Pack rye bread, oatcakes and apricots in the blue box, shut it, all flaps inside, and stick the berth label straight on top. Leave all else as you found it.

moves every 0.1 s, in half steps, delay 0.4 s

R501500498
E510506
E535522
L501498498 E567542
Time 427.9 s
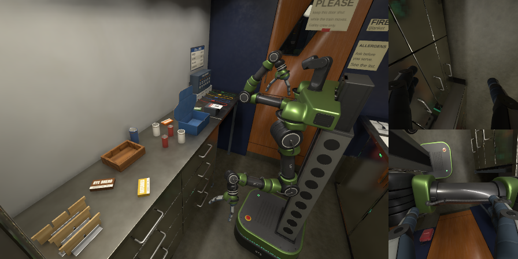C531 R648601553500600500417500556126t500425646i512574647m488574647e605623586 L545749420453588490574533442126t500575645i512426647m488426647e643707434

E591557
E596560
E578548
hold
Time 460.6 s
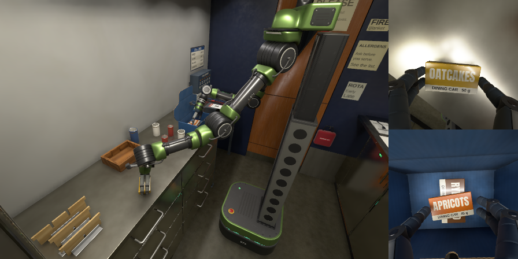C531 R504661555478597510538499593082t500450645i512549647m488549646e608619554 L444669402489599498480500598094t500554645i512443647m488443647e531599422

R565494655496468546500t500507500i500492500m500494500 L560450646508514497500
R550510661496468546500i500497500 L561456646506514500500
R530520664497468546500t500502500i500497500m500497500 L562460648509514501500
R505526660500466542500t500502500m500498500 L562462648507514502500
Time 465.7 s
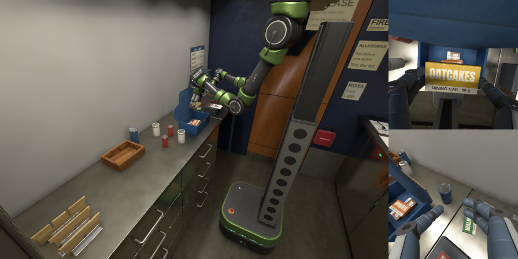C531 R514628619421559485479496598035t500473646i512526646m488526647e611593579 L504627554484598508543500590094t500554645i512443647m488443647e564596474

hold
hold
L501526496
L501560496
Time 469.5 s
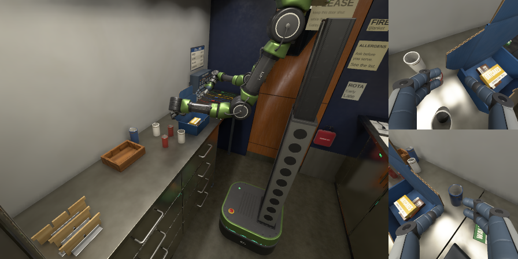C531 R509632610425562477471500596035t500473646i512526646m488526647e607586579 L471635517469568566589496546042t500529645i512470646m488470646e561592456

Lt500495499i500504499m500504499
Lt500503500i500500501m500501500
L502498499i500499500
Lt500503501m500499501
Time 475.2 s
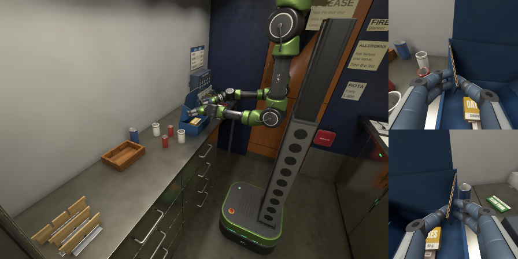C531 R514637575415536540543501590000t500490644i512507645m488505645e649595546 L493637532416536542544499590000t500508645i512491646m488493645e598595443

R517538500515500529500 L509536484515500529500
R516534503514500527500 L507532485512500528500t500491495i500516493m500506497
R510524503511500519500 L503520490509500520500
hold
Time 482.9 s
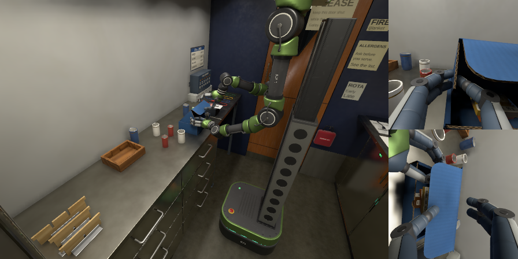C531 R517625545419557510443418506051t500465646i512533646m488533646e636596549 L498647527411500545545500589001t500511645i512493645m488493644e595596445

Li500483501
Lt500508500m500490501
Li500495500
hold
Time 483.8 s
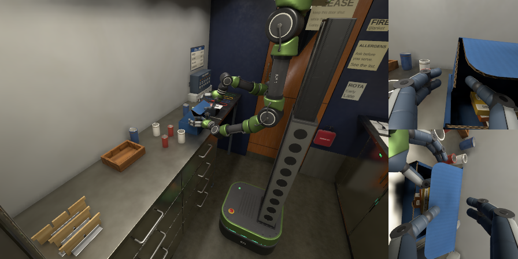C531 R517625545419557510443418506049t500466645i512533646m488533646e636596549 L498647527411500545545500589044t500531645i512470646m488470646e595596445

L567500467
L564498460499500498500
L535496445500498494500
L494490432500500487500
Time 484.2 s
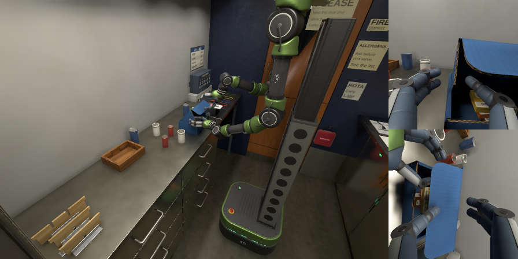C531 R517625545419557510443418506049t500466645i512533646m488533646e636596549 L500647526411500545545500589045t500532645i512469646m488469646e597596443

L445478424501502478500
R500500500 L407468432500508470500
L372462459496516461500
Rt500498500 L353466494489524453500
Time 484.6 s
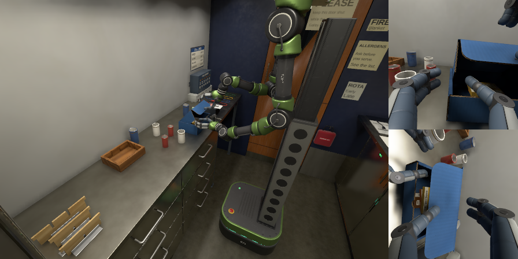C531 R517625545419557510443418506049t500466646i512533646m488533646e636596549 L510647519411502545545500589045t500532645i512469646m488469646e606594437

L344474533481528443500
L350486567472530434500
L370496598461528427500
L399508622452524426500
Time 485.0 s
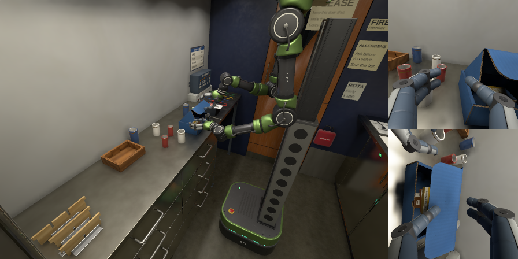C531 R517625545419557510443418506049t500466646i512533646m488533646e636596549 L498643509414514549548492587045t500532645i512469646m488469646e609594444

L442526638442520428500
L482542645435514432500
L521556646431508438500
L545558635434502447500
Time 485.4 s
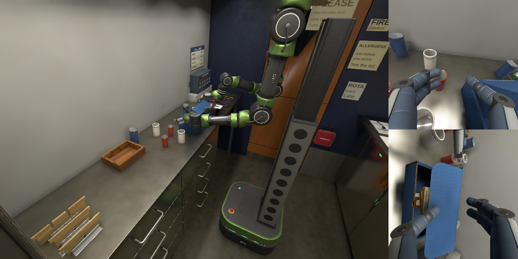C531 R517625545419557510443418506050t500466645i512533646m488533646e636596549 L473641518434548558559485580045t500532645i512469646m488469646e581596452

L551546611443496461500
L548530580459494475500
L538522541476496487500
L534520511
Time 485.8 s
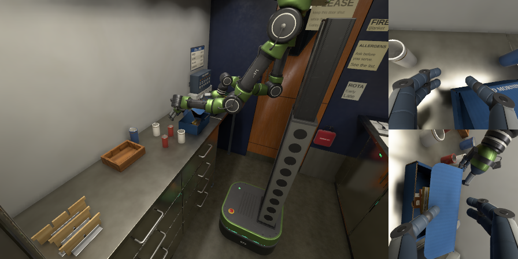C531 R517625545419557510443418506050t500466645i512533646m488533646e636596549 L466648541466586539561488579045t500532645i512469646m488469646e551587468

L529516492
R498502501499500496500 L525508487
R489514510499498485500t500499501
R478524521497498475500
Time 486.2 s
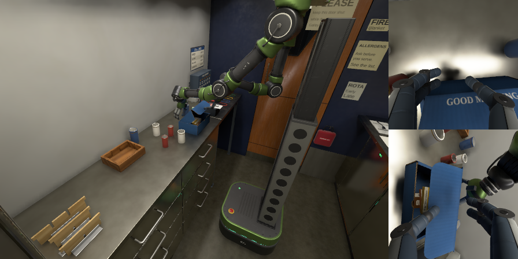C531 R517625545419557510443418506050t500466645i512533646m488533646e637596549 L474655556482598513558500582045t500532645i512469646m488469646e541575485

R468530524497498467500
R465532521496500465500
R466528517497500469500t500499500 L503500497
R471526513497500475500 L503500497500500500500t500501500
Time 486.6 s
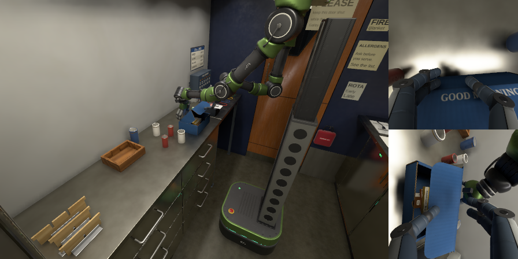C531 R517626545420559509441419507050t500466645i512533646m488533646e635596549 L478657555483598512558500582045t500531645i512469646m488469646e544578484

R482526509500500487500 Lt500501501
R493530505501500497500t500501499i500499500 Lt500501501
R506536500501500508500t500507499i500496500m500496500
R514540497501500515500t500512498i500491499m500492499
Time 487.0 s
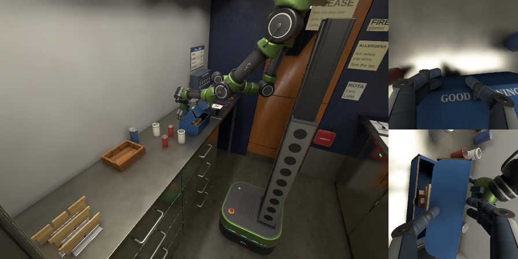C531 R511631549432573507427432508050t500466646i512533646m488533646e621595549 L478658555483598512558500582045t500531645i512469646m488469646e544578484

R519542493502500518500t500515497i500488498m500489498
R521546492502500518500t500510498m500493499 L504500499
R521548492t500510497i500486497m500491498
R525548493501500502500t500505499i500492499m500495499
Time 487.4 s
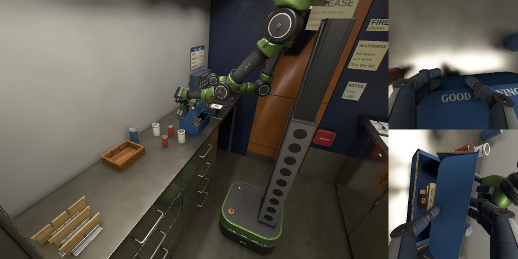C531 R509636550436576507424435508049t500467645i512533647m488532646e618594549 L478657555483598512557500582046t500532646i512469646m488469646e544578484

R533536490500500487500t500500501i500500501m500501500
R541528489499500479500t500497501i500505501m500504501
R536528489500500481500t500497500
R528536490 Lt500500499
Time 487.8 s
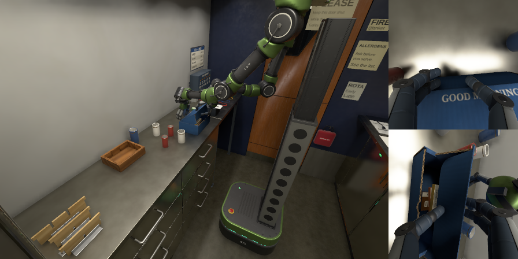C531 R512643549429570508431428508034t500475644i512528646m488525645e626596549 L478657555483598512557500582046t500532646i512469646m488469646e544578484

R520542491m500498499
R517544494
R511540496
R508536497m500496499 L502490499t500496500i500504500m500505500
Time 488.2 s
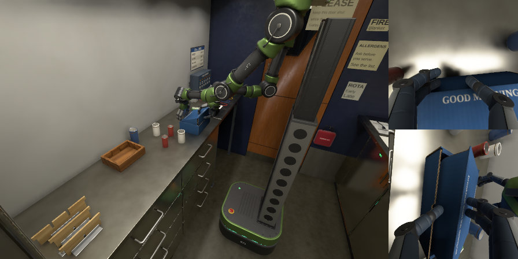C531 R517649547435575507425434508042t500472645i512533647m488530646e627596549 L478658554483598512557500582046t500532646i512469646m488469646e544578483

R506528498i500498499m500495499 L501468502501500497500
R504520499m500494499 L506442504503498490500t500496500
Ri500499500 L521420505506496476500t500496500i500504500m500505500
R504502499t500503502i500495501m500500501 L540416505508494463500t500496500i500504500m500505500
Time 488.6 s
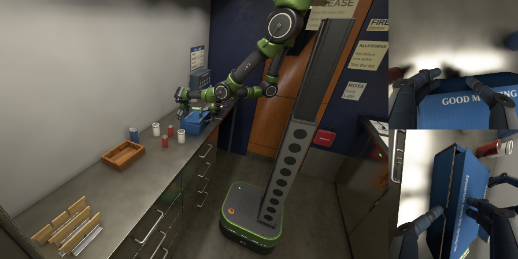C531 R520656546436576508424436508043t500472644i512534647m488531646e629596549 L478658555483598512558500582046t500532645i512469646m488469646e544578483

R505486496t500509502i500489501m500501501 L546426504510492458500t500496500
R511474500499502503500t500509501i500489500 L542446504508494463500t500496500i500504500m500505500
R523474517501506508500t500500499i500499499m500498499 L528468501506496476500t500496500i500504500m500505500
R541480543504510516500t500499498i500503499m500496499 L515484499t500496500
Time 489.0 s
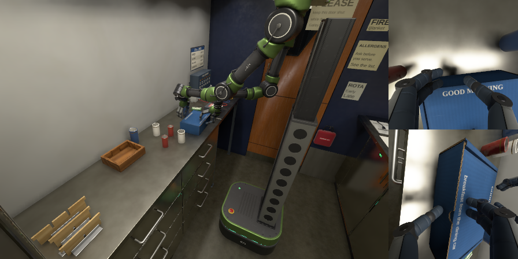C531 R520660546436576508424435508042t500472644i512532646m488531646e629596549 L479650555487598513557496582037t500528645i512473646m488474646e545579483

R565488572509516524500t500504498i500497499m500489499 Lt500496500i500504500m500505500
R583488593512522532500t500507498m500490499 Lt500496500i500504500m500505500
R596488606513526536500t500502501i500497501m500498501 Lt500496500
R602486610513528536500t500501502i500497501m500497501 Lt500496500i500504500m500505500
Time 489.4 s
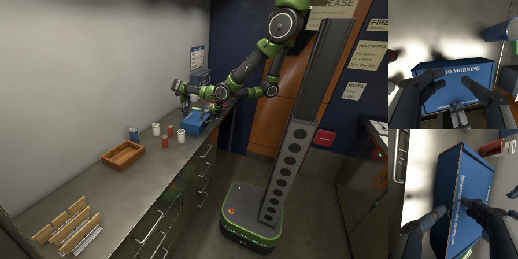C531 R522657546435576508425435509031t500479646i512523646m488531647e631596549 L486640556507598518551481584027t500523645i512478646m488480646e544579482

R604484611513530536500i500497501m500497501 Lt500496500i500504500m500505500
R604482611515532535500i500495500 Lt500496500m500505500
R602482610517532534500t500501500i500499500m500498500 Lt500496500i500504500m500505500
R597482609519534534500t500506498i500495499m500495499 Lt500496500i500504500m500505500
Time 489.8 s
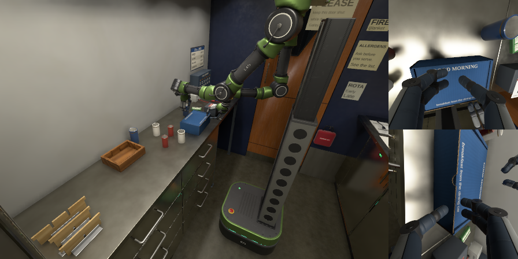C531 R533655560426564519437423513023t500482644i512522646m488522646e650595549 L487640556509598519551479584017t500518645i512482646m488485646e544579482

R593484609520534531500t500500499i500498500m500497500 Lt500496500m500505500
R584486603518534527500t500499500 Lt500496501i500504501m500504500
R566490587516530522500 Lt500496501i500504501
R547496566514524516500 Lt500496500i500504500
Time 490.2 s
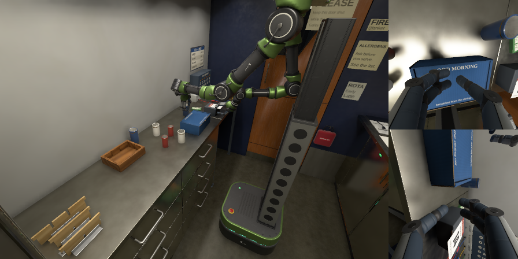C531 R550652580419547537456412516020t500482646i512519647m488520647e669590541 L487640556509598519551480584008t500513645i512486646m488491647e543579482

R526498537 Lt500496500i500506500
Lt500497499i500503499m500503499
Lt500492496i500506497m500506497
R503500501 Lt500490494i500507496m500508496
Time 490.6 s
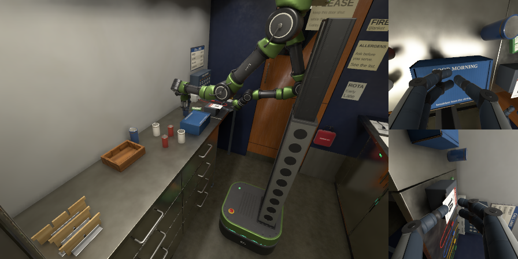C531 R564649597422529555474404513017t500483645i512517647m488517647e674586528 L487640556509598519551480584000t500509646i512490647m488495647e543578482

Lt500490495i500507497m500508496
Lt500497499i500501500m500503499
Lt500499501i500500501m500501500
Lt500499500
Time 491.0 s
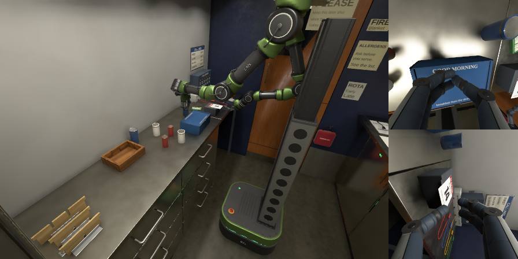C531 R567649602424524561478403510017t500482645i512517647m488517647e672586525 L487640556509598519551480584000t500504644i512496645m488497646e543578482

hold
R502500499 L503500501i500500499
hold
Li500501499
Lt500498499
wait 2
R497522503505496513500
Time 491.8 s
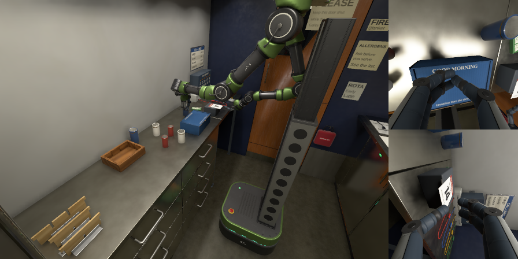C531 R567649603424524561478403510017t500482645i512517647m488517647e672586525 L487640556509598519551480584000t500505645i512495646m488496647e543578482

R491542510509494524500
R483556519513492529500
R475550526512494528500t500504500i500496500m500496500
R469534531509496518500i500495500m500495500
R465518532t500505500i500495500m500495500
R474506522t500505500i500495500m500495500
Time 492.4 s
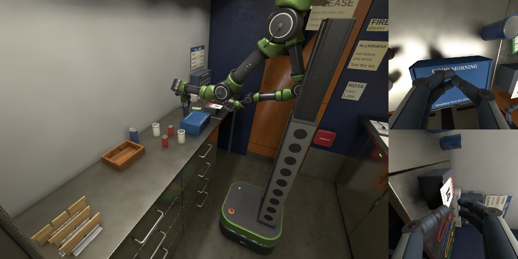C531 R567652603422518560483402508017t500482645i512517647m488517647e670587525 L487640556509598519551480584000t500504645i512495646m488496647e543578482

Rt500505500i500495500m500495500
Rt500505500i500495500m500495500
Rt500505500i500495500m500495500
Rt500503500i500498500m500498500
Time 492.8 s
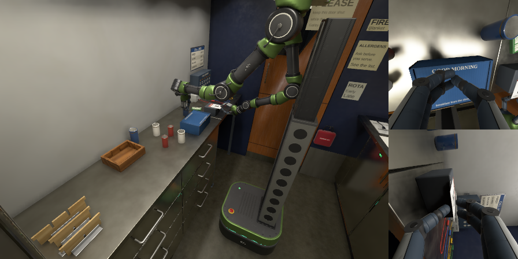C531 R561658608419505558496400502010t500486645i512513647m488513647e661591529 L487640556509598519551480584000t500504645i512495646m488496647e543578482

Rt500502499i500497499m500498499
Rt500504498i500496498m500497498
Rt500505498i500494498m500495498
Ri500495498
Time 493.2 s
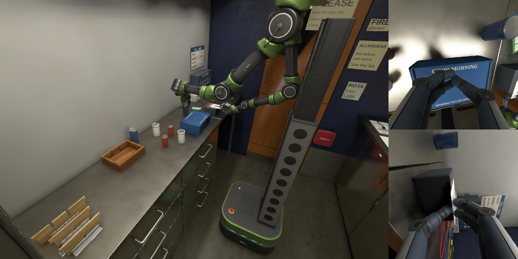C531 R560659609419505558496400502000t500491646i512508647m488508647e660591530 L487640556509598519551480584000t500504645i512495646m488496647e543578482

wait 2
R509482495t500505498
R513464489499500498500
R518434479498500494500
R516416467496498489500
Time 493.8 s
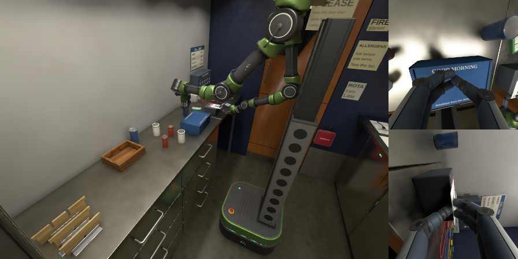C531 R560659609419505558496400502000t500492645i512507647m488507647e660591530 L487640556509598519551480584000t500504645i512495646m488496647e543578482

R494416455496498489500
R473434442497500491500
R446460428498500494500
R428480418499500496500
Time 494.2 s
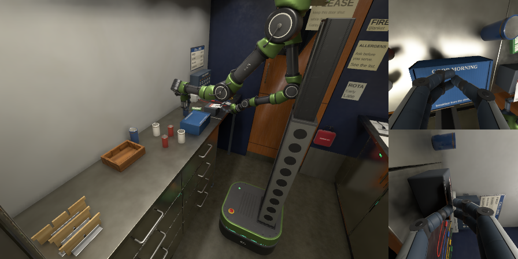C531 R561654608419506558494400503000t500493645i512506647m488506647e663590527 L487640557509598518551480584000t500504645i512495646m488496647e543578482

R411490407499498496500
R403494397499498496500
R398494390497498497500
R397494386497498497500 L503498497
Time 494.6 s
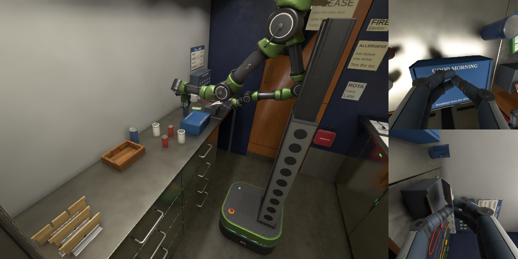C531 R558643599419513557488401505000t500493645i512506647m488506647e672587531 L487640556509598519551480584000t500504645i512495646m488496647e543578482

R396496384496498495500
R396496384498496494500
R400496387498496494500
R404496394
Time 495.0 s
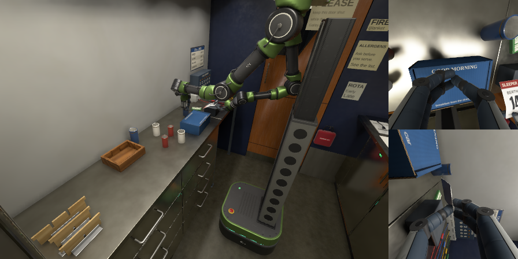C531 R542642583419515557486401506000t500493645i512506647m488506647e668591548 L487640557509598518551480584000t500504645i512495646m488496647e543578482

R421496412499498496500
R439496433497498497500
R466496459
hold
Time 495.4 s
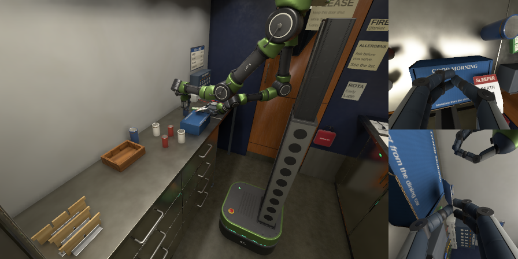C531 R525641565419518556483402507000t500493645i512506647m488506647e650595552 L487640556509598518551480584000t500504645i512495646m488496647e544579482

R498500494
hold
hold
hold
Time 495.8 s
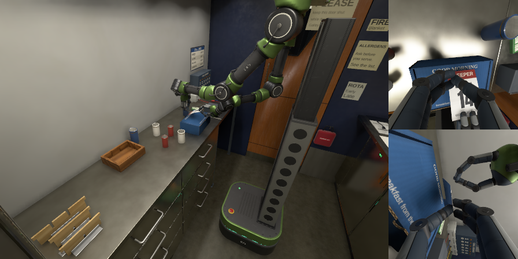C531 R513641552419520555481402508000t500493645i512506647m488506647e636596549 L487640556509598519551480584000t500504645i512495646m488496647e544579482

R504508499496500489500
R506518498491500476500
R506526498482500457500
R504530499476500445500 L506500500
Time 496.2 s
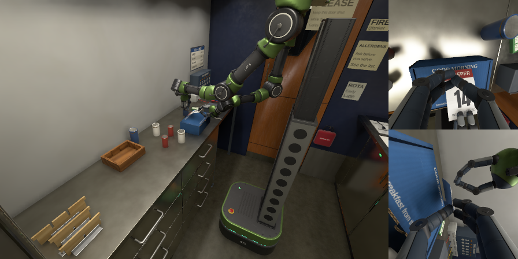C531 R512641551419520554481402508000t500493645i512506647m488506647e635596549 L487640556509598519551480584000t500504645i512495646m488496647e544579482

R504530499472500436500 L523512500500498500500
R502528499472500436500 L546526503500494500500
R501522497476500445500 L565540502500492500500
R503516497481500458500 L571548502500492500500
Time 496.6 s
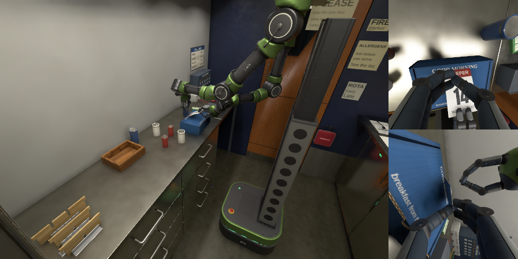C531 R513644551422532553470405512000t500493645i512506647m488506647e633596548 L487640556509598519551480584000t500504645i512495646m488496647e544579482

R503508497489500474500 L558550502
L537550502
L520546501
Rt500504498i500497499m500498499 L509542501
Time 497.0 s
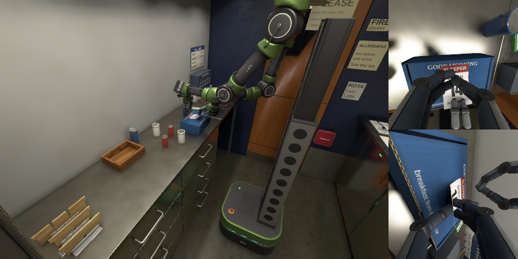C531 R513650551439564546440424526000t500493645i512506647m488506647e622595546 L492644557508598519549480585000t500504645i512495646m488496647e548582480

Rt500501500i500499500m500499500 L504530501
Rt500499500i500501500m500501500 Lm500501500
R502498499t500498500i500502500m500502500 Lt500493497i500504499m500504499
Rt500497500i500504500m500504500 Lt500487494i500508497m500508497
